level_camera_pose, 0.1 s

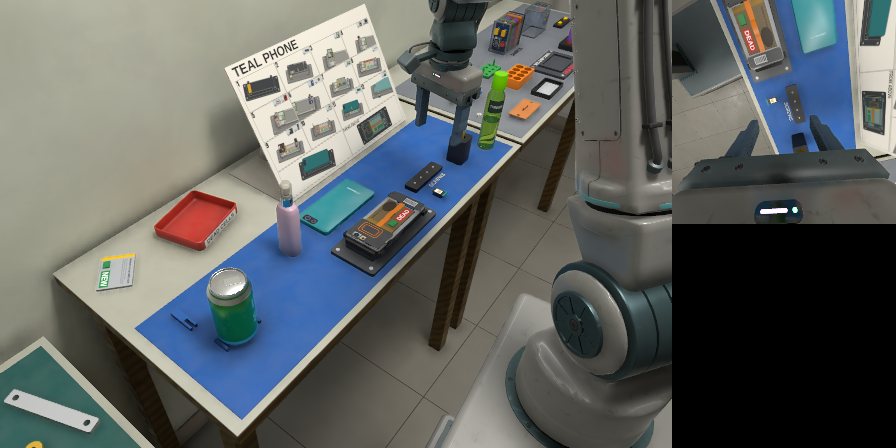R 180 485 797, 0 100 0, -63 0 77, 72. Base. Camera 1359, 0 67 75, 100 0 0
R545621449500600500437500577072 B500500500

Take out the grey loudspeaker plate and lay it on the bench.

R538626439500600500429500570072
